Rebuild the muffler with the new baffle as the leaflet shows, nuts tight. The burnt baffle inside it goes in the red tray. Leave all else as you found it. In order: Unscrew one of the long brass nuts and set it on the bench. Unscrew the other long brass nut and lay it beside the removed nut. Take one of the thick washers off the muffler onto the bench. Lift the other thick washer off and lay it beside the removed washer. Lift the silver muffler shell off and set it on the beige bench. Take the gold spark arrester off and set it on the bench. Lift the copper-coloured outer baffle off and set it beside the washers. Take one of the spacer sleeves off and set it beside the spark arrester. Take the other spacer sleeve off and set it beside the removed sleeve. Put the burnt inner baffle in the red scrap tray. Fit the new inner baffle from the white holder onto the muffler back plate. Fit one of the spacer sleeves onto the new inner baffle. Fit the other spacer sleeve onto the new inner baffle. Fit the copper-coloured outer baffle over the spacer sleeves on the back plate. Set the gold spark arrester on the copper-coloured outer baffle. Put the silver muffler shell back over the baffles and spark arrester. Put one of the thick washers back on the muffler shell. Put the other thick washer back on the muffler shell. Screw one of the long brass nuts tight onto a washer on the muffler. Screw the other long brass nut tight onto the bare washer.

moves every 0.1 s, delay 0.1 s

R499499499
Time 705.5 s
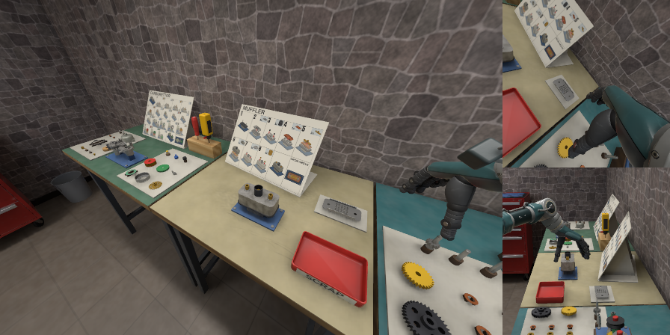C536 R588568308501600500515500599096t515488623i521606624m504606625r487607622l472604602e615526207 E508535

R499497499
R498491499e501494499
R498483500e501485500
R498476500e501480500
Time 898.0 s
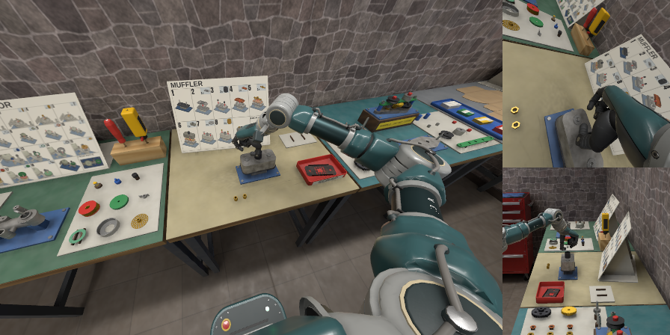C550 R496610362500600500414500551018t517524607i517570608m506543569r490540560l479540555e587574310 E484549

Rr500499503l500500502
Rr500500502
Rt501498504i499504506m500500501
Rt501489513i498515515r500501501l500500502
Rt500476517i498527516r500501501
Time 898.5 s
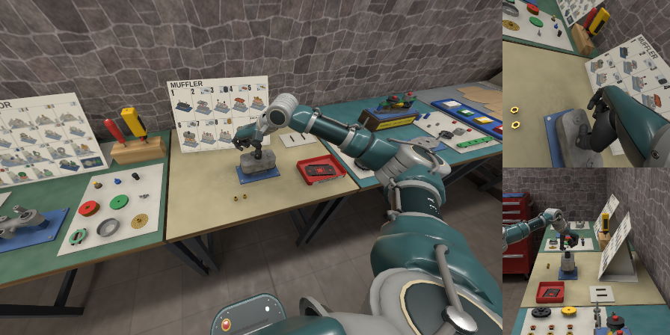C550 R496610362500600500414500551021t517522609i516573611m506543574r490540564l478540557e587574310 E484549

Rt499469512i500529509r500500502
Rt500477504l501500501
Rt498488500i501508499
Rt498495499
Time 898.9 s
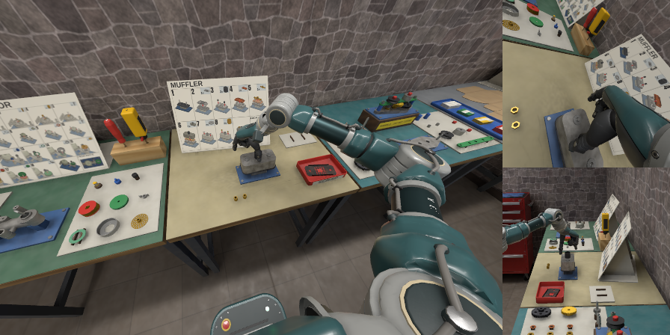C550 R496610362500600500414500551068t517491624i515605624m506543574r490540566l479540559e587574310 E484549

Rl500499501
R500498498t500504501i500498501
R499493495t500510501i500492501
R499490491t500514501i500489501
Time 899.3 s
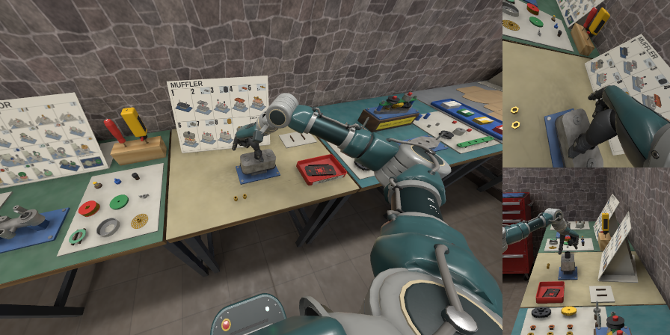C550 R497610362500600500414500551071t515488623i515605624m506543574r490540566l479539560e587574310 E484549

R498497481500499500500t500512501i500488501
R498509471i500487500
R497519463i500487500
R496524459500499500500t500501498i500489500
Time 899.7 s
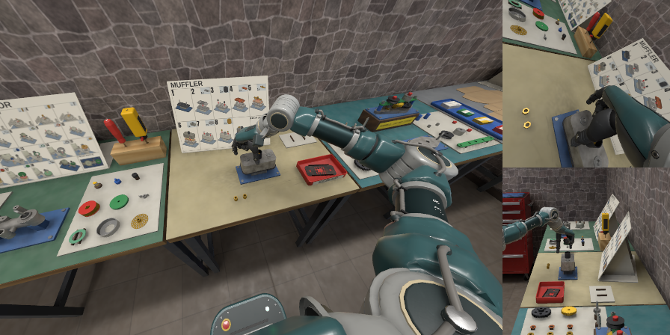C550 R496609354500600500413500550047t515504627i515590626m506543574r490540566l479539560e590574308 E484549

R497526459t500506499i500488500
R497527462t500509499i500488500
R497527470t500510500i500488500
R497525480t500511500
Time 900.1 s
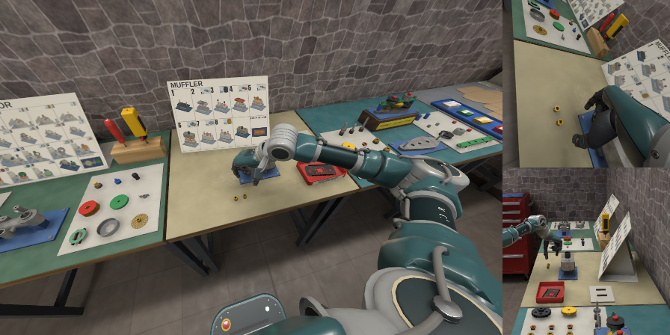C550 R495621338500600501413500549035t515509624i515575625m506543574r490540566l479539560e594578303 E484549

R498520489500499500500t500511500i500495500
R499514495t500510500i500496500
R500507498t500510500
Rt500502499i500494499r500500499l500500499
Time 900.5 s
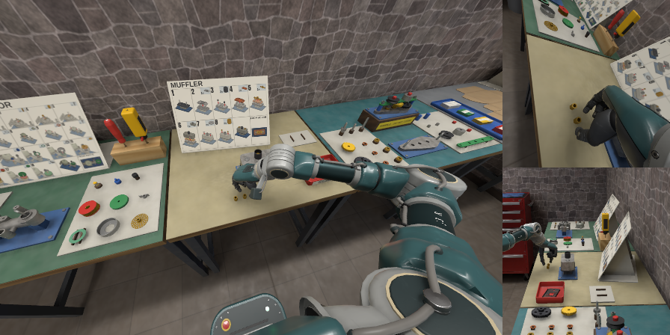C550 R494630333500600500413500549017t515523624i516566626m506543574r490540566l479539560e595582300 E484549

Rt500501500i500499500r500501500
Rt499500500
Rt500506499i500497499r500500499
Rt500502500i499501500r500499500l501500500
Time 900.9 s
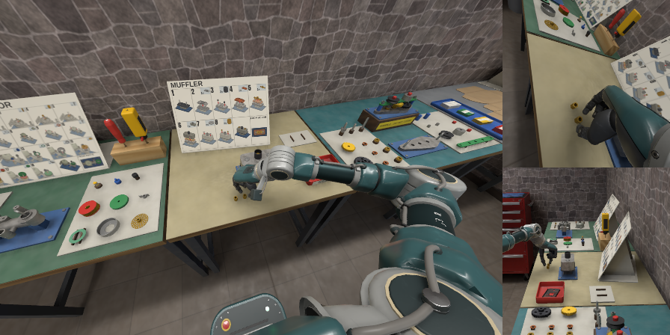C550 R494630333500600500413500549013t515526624i516564625m506543574r490541566l478539559e595582300 E484549

Rt500502500
Rr500500501
R499501499
R499506499e501498500
R499511499499500501500
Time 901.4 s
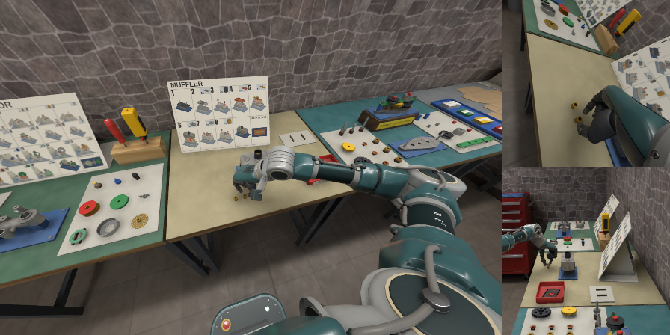C550 R494631333500600500413500549010t515528624i515564625m506543574r490540566l479539559e595582301 E484549

R499511500
R499508499500500500500
R499504499
hold
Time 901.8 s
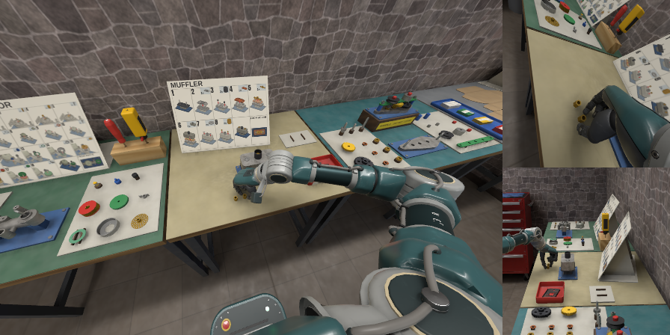C550 R494635333500600500413500549010t515528624i515564625m506543574r490540566l479539559e595582300 E484549

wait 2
Rt500505500i501495500
hold
Rt500505500i501495500
Rt500504500i500495500
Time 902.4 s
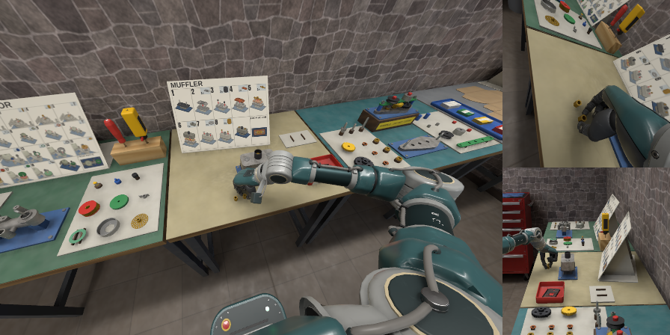C550 R494635333500600500413500549004t515532624i516560625m506543574r490540566l479539559e595583300 E484549

Rt500504500i500495500
Rt500502499i500497499
Rt501507498i502492497m500500498r500500498l500501499
Rt501513496i502488495m500500497r500500497l500500497
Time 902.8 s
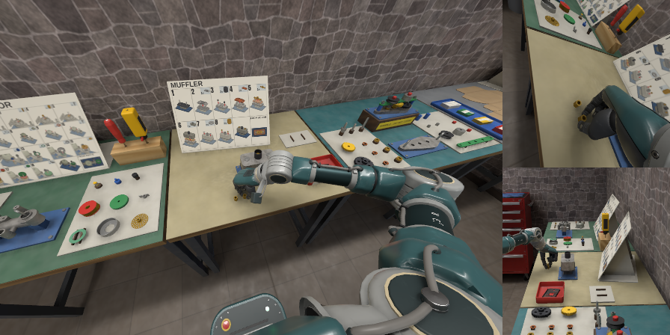C550 R494635333500600500413500549003t515533625i516558626m506543574r490540566l479539559e595583300 E484549

R500497499t501514495i502487495m500500497
R500491498t501515495i502487495m500500497r500500497l501500497
R500483500500498500500m500500497r500500497
R501475502500494500500m500500497r500500497l501501498
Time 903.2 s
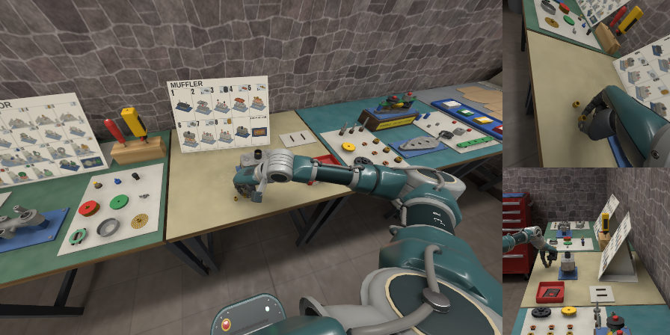C550 R494631333499600500412500548001t515534624i516557625m506544570r490540562l479539555e595581301 E484549

R506470509500490500500m500500497r500500497l500500498
R513468518501486500500
R518469526501484500500t502514495m500500497r500500497l500500498
R520471530500483499500
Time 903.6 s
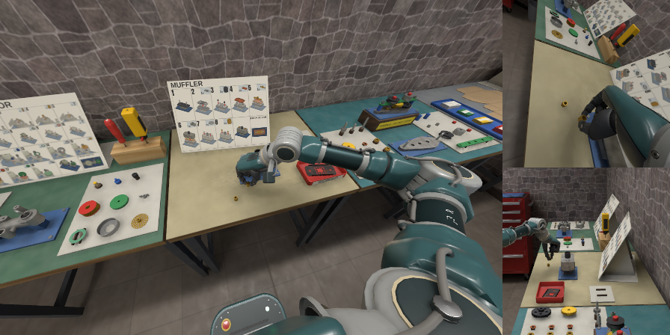C550 R500618340499600500405499530001t514535624i516557625m507544567r491540559l479539553e597574301 E484549

R520472530500483499500m500500497r500501498l500501498
R520472530500482500500
R521472530500482500500
R521472530500482500500t503514496m500501499r499501499l500501499
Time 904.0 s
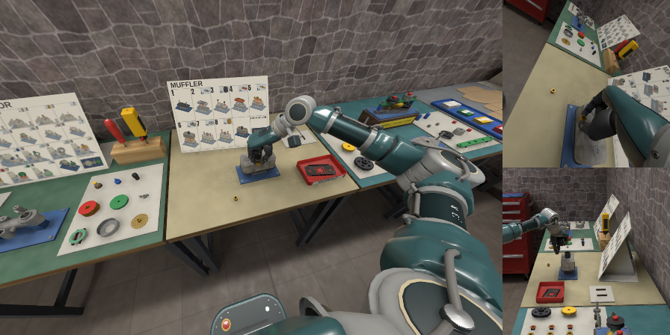C550 R509606354499600500400499504001t515535624i516557625m507544564r491541557l479540551e594571305 E484549

R520477530500483499500
R519486530501483499500
R514501522501486499500r500502499l500501500
R507518509500493500500
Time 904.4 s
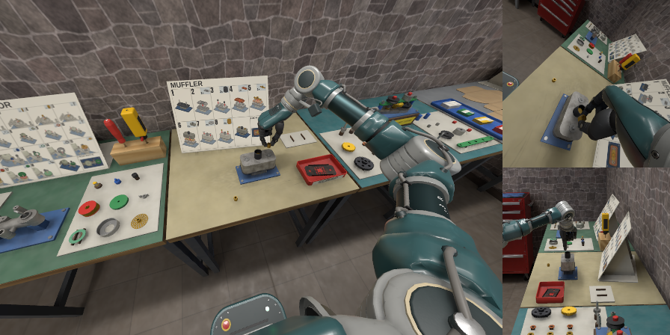C550 R517600365499600500402499482001t515535624i516557625m507545563r490541557l478541551e588570310 E484549

R501525500500498500500
R500520498
R499511499501500499500
hold
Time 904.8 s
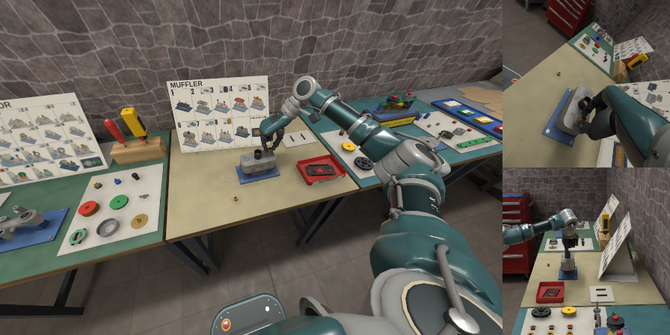C550 R518608366499600500402499478001t515535624i516557625m507545563r490543556l478542551e586573310 E484549

hold
hold
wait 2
R499502499
R498504499
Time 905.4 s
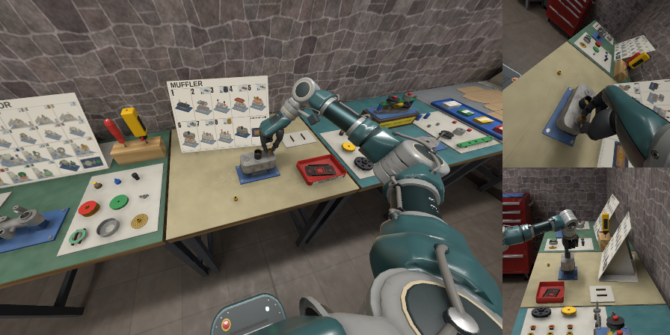C550 R518609367500600500402500478001t515535624i516557625m507545563r490543556l478542551e586573310 E484549

R498505499
R498503499500502500500
R499501498500510500500e508497495
R500500498500520500500
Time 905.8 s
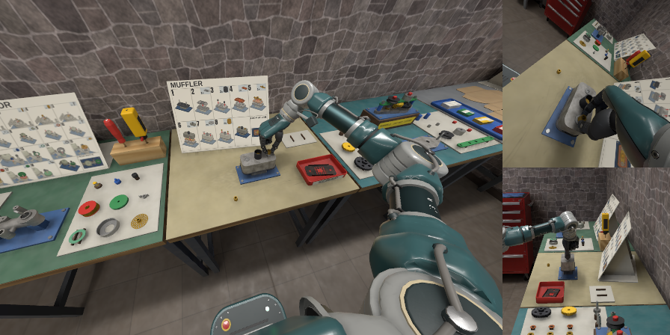C550 R517611367500600500402500481001t515534624i516557625m507545563r490543556l478542551e586574310 E484549

R500500498500529500500
R500500499500535500500
R500500498500537500500
R500500498500537500500
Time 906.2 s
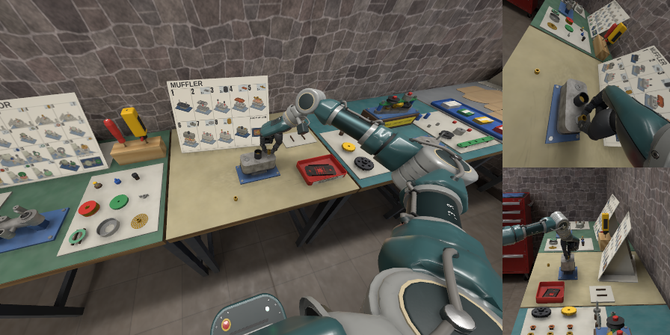C550 R517611367500600500405500532001t515535624i516557625m507545563r490543556l478542551e595572303 E484549

R500500498500538500500
R500499498500538500500
R500499498500538500500
R500500498500538500500e498499502
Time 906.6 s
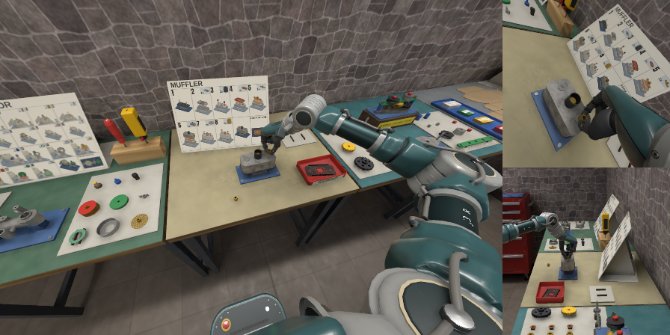C550 R518611367500600499432500573001t515535624i516558625m507545563r490543556l478542551e599570300 E484549

R500500498500538500500
R500499498500537499500
R500499498500537499500
R499499498500537499500
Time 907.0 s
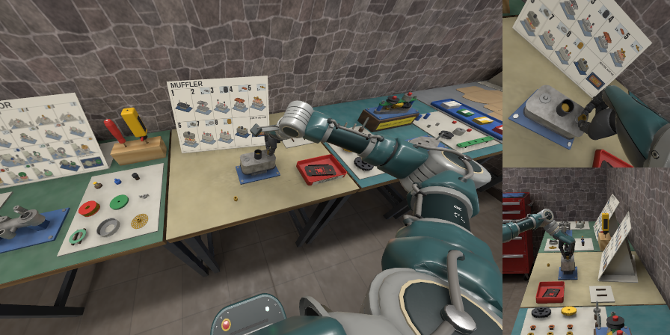C550 R518611367499600500481500598001t515535624i516558625m507545563r490543556l478542551e596571302 E484549

R499499498500533499500e480503517
R499499498500526499500
R500499498500515499500
hold
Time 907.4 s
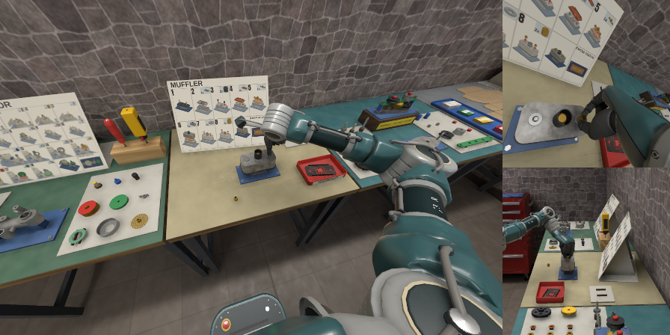C550 R518611366500600500525500597001t515535624i516558625m507545563r490543556l478542551e588573309 E484549

R500499499
hold
Rt501510497i501489497
Rt500503499i500496499
Rt500499500i500501500
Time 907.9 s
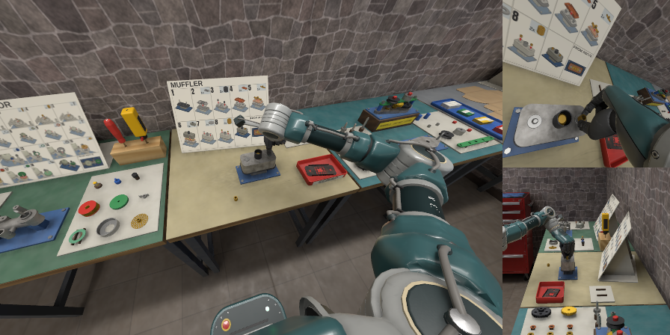C550 R518611367500600500526500597001t516535624i516558626m507545563r490543556l478542551e587573310 E484549

Rt500499500i500501500
Rt500499500i500502500
Rt500498500i500502500
Rt500497500i500503500
hold
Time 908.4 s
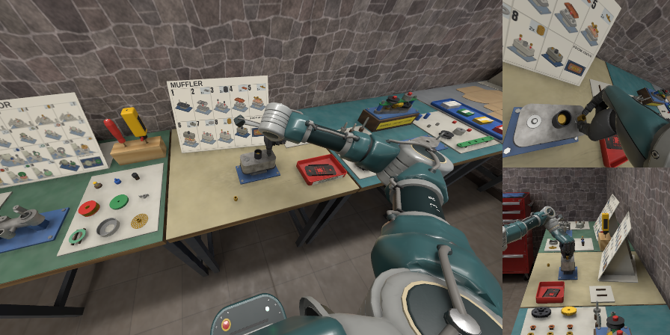C550 R518611367500600500526500597006t516532624i516561626m507545563r490543556l478542551e587573310 E484549

Rt500499500m500501503r500499502l500499501
Rm500500505r500498506l501498505
R498499499i499501500m500499508r500499504l500498504
R492498500m500499505r500499503l501498506
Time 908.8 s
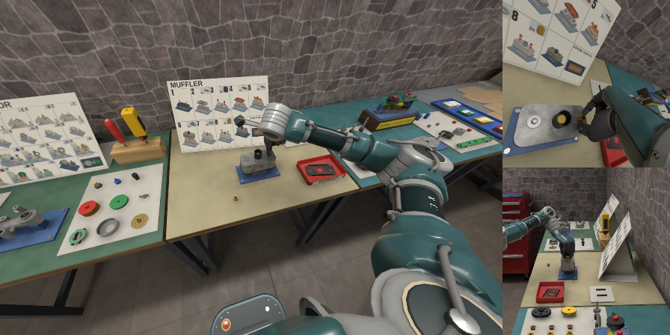C550 R518611367500600500526500597008t515530624i516563626m507545567r490541560l478540554e587573310 E484549

R487498500m500501503r500498504
R488498495m500500502l501500504
R495499490l500500502
R510499489r500500502
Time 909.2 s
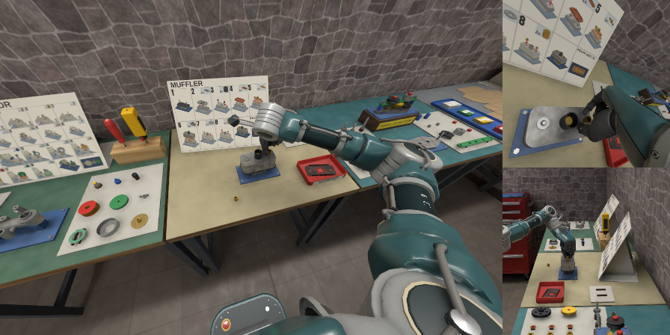C550 R514611366500600500526500597009t516530624i515564626m507544572r490539564l479539559e584573312 E484549

R523499492500499500500m499500502
R523500503500499500500r500501501
R511500514i500495498r500501501
R490500516500499500500i500498499m500500501
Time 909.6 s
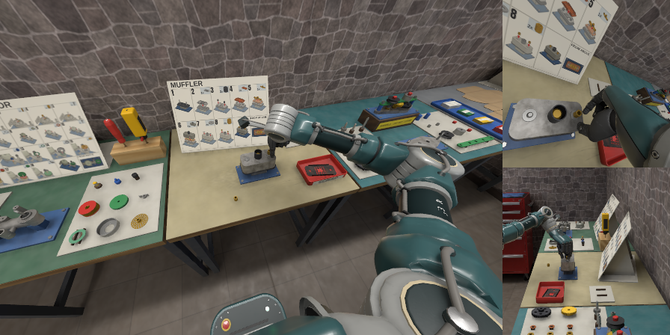C550 R521610366500600500525500597009t516530624i515564626m506544573r490540565l478539559e590573308 E484549

R475500509
R477499494t501500500
R488499483501499500500t507505499
R509500481e515496490
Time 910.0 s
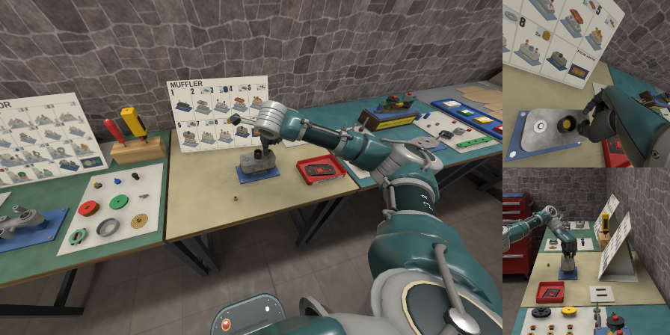C550 R514611366500600500523500597009t515530624i515563625m506544574r490540566l478539559e585574311 E484549

R523500488t501501500e523494484
R522500504t499500500i499499500e516495489
R510500514499499500500i500495499
R490499516
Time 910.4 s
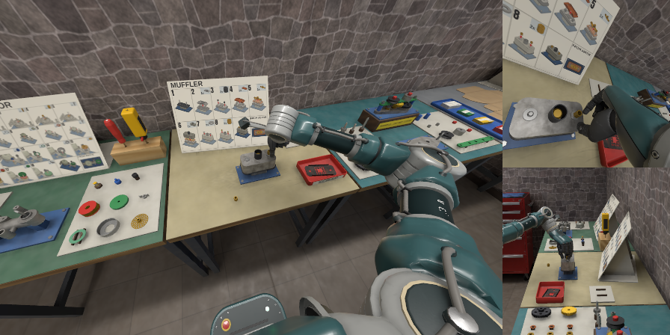C550 R521611366500600500523500597008t515531624i515564625m506544574r490540566l478539559e590572307 E484549

R475499508500499500500
R478499493501499500500
R488499482501499500500t508504500
R509500482t503503500
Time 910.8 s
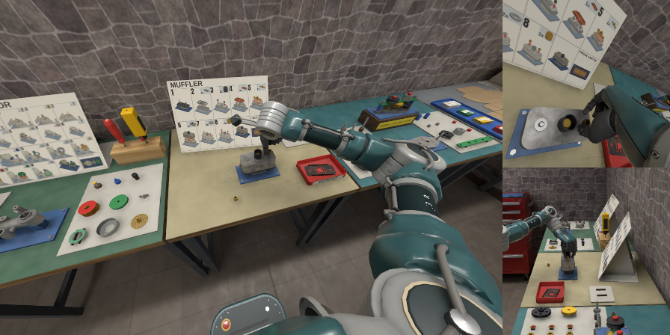C550 R514611366500600500521500598009t515530624i515563625m506544574r490540566l478539559e586574311 E484549

R524499490500499500500t501501500
R523500505i499499500
R510500514t499500500i499495499
R489499515500499500500i500499500
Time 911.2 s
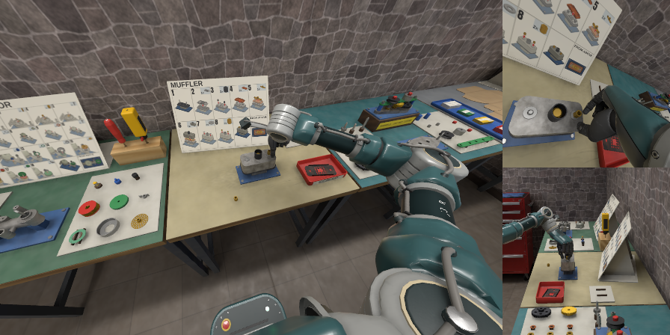C550 R521611367500600500520500598008t516531624i515564625m506544574r490540566l478539559e590573307 E484549

R474499508
R478499493
R489499482t508505500e501498500
R510500482500499500500t503503500
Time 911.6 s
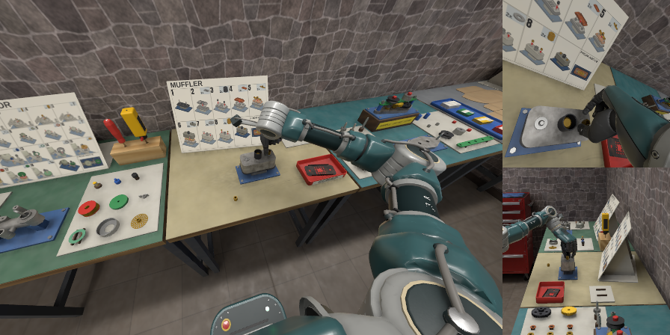C550 R514611367500600500519500598009t514529624i515564625m506544574r490540566l478539559e586574311 E484549

R524500490t501501500
R522500505t499500500
R509500515500499500500i499495499
R488499516i500498500
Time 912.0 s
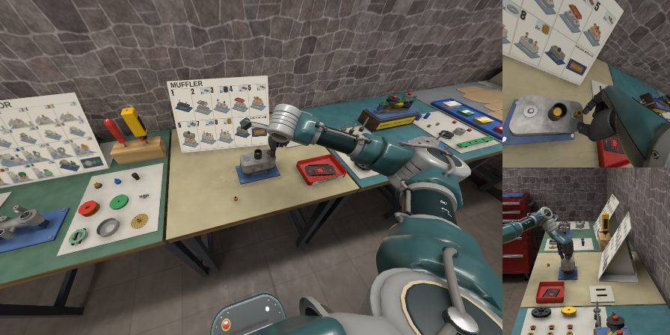C550 R521611366500600500518500598008t515531625i515564626m506544574r490540566l478539559e591572306 E484549

R475500507i500499500
R478500491t502500500
R489499481501499500500t509504500
R509500482
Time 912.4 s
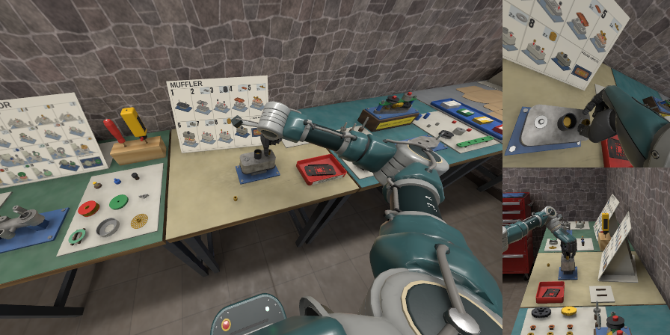C550 R514611367500600500517500599010t514529625i515563626m506544574r490540566l478539559e586574310 E484549

R524499491500499500500t501501500
R522500506
R510500515t499500500
R489500515500499500500e488498510
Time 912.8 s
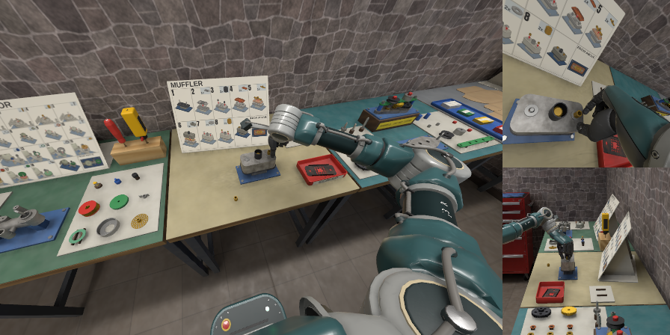C550 R521611366500600500515500599009t516530625i515564626m506544574r490540566l478539559e592573306 E484549

R474499507e482501514
R478499491
R490499481501499500500t507505499
R510500482
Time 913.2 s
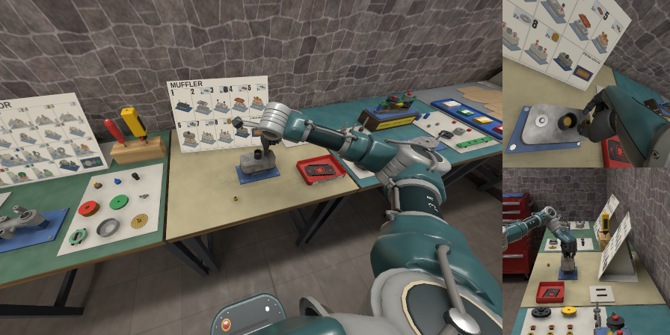C550 R515611367500600500514500599010t514529625i515563626m506544574r490540566l478539559e587573310 E484549

R524499492500499500500t500501500
R522500506
R509500515
R488499515500499500500
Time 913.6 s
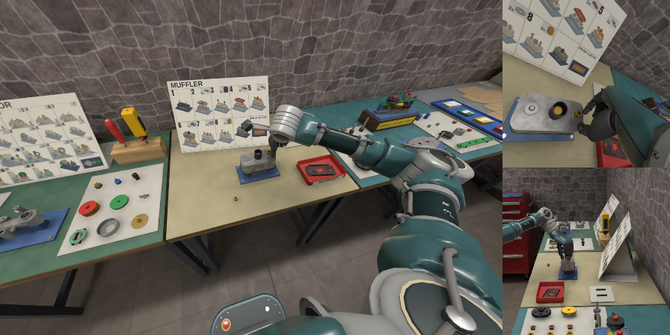C550 R521611368500600500513500599008t515530625i515563626m506544574r490540566l478539559e591573306 E484549

R474499506
R478499491
R490499481501499500500t507505500
R511500483e515495489
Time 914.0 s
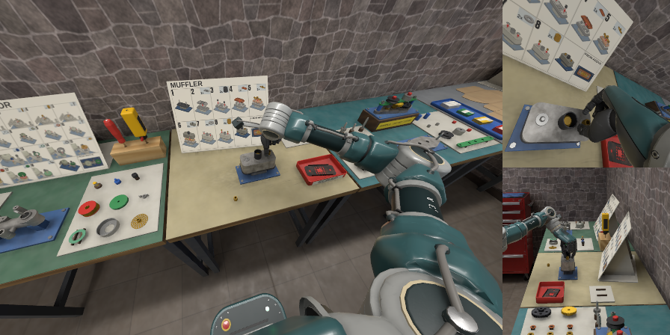C550 R514611367500600500511500599009t514529625i515563626m506544574r490540566l478539559e587574309 E484549

R524499492t501501500e524492483
R522500506499500500500
R509500515499499500500
R487499515
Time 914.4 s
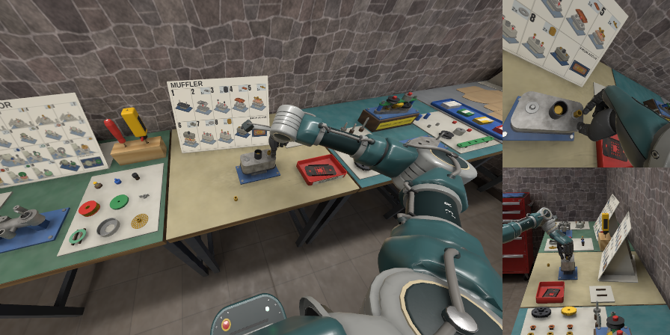C550 R521611366500600500510500599008t516531625i515564626m506544574r490540566l478539559e593572305 E484549

R474500506
R478500491501499500500
R491499481t507505499
R512499482500499500500t502503499
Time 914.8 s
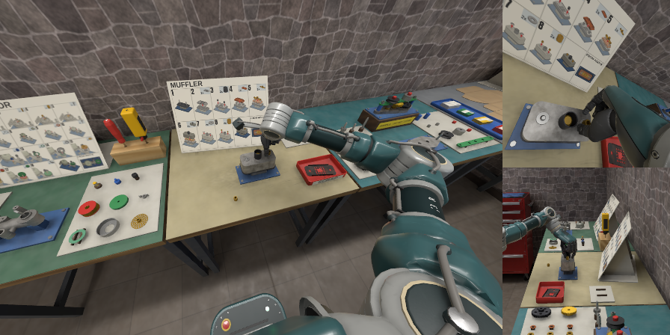C550 R515612365500600500509500600009t515530625i515563626m506544574r490540566l478539559e589574309 E484549

R524499492
R521500507t499499500
R508500516
R487500515500499500500
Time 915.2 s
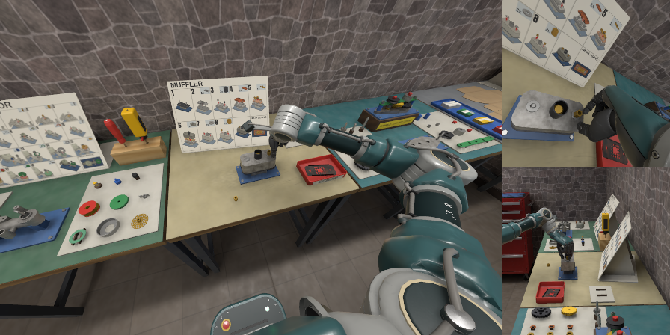C550 R521611367500600500508500600008t515531624i515564626m506544574r490540566l478539559e593572305 E484549

R474500505e482503514
R479499490t502501500e492499507
R492498481501499500500t507505500
R512499483
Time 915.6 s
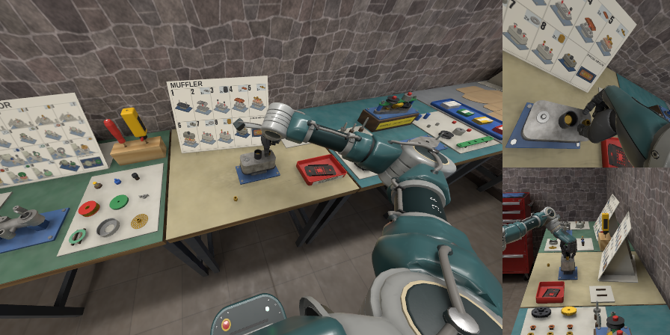C550 R514612367500600500507500600010t514529625i515563626m506544574r490540566l478539559e588573309 E484549

R524500491500499500500t501501500
R520500497t499500500
R509500497
hold
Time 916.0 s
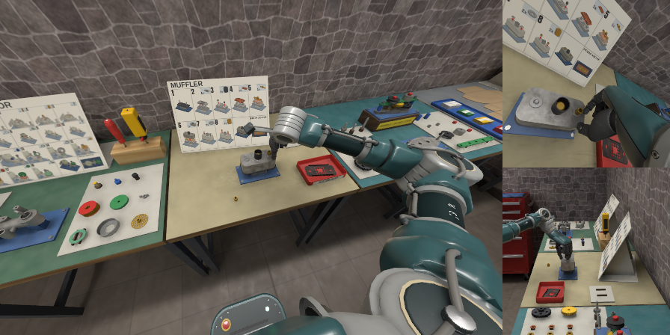C550 R521611364500600500505500600008t515530625i515564626m506544574r490540566l478539559e594572304 E484549

hold
hold
hold
R500499509
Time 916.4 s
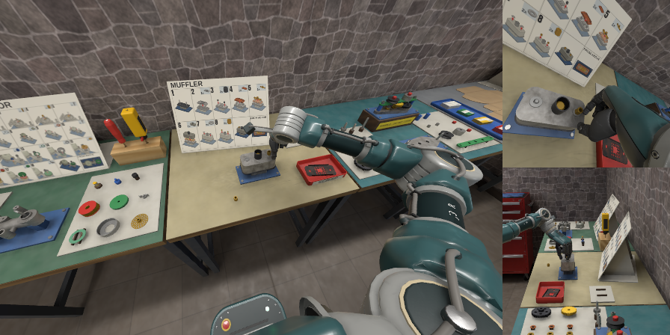C550 R521612364500600500505500600008t515530625i515563626m506544574r490540566l478539559e595572304 E484549

R498499518
R486500515500499500500
R476500504
R480499489501499500500
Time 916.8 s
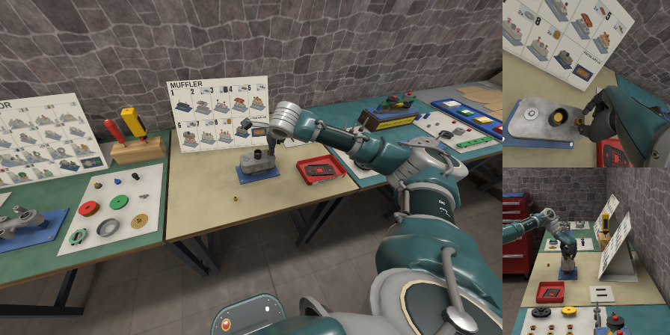C550 R518612369500600499505501600011t510527625i515563626m506544574r490540566l478539559e591573307 E484549

R492498480501499500500t507505500
R511499483
R524499494t501501500
R521501508500500500500
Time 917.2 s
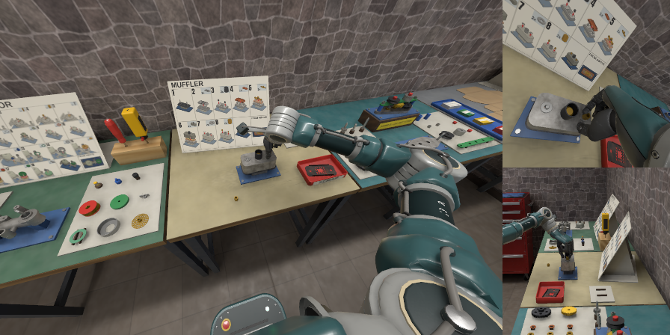C550 R517611364500600501503499600010t516530625i516567627m506544574r490540566l478539559e592573306 E484549

R508500516500499500500
R487499514e488500511
R474499504500499499500
R479499489500499500500
